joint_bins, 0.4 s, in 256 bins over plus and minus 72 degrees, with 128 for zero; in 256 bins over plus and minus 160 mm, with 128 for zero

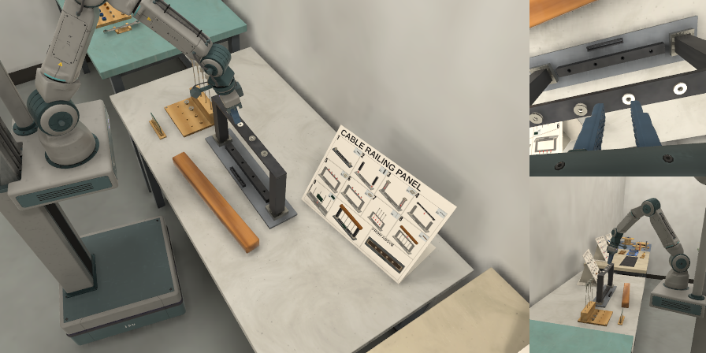R joints -20 29 -39 107 32 43 -41, 572 -82 281, 19 1 -98, -9 100 0, 29. Torso joints 604. Base. Camera 350 -1079 1220, 19 60 -77, 95 -31 0

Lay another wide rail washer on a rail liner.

107 122 131 150 130 109 137 67 128 128 128 128
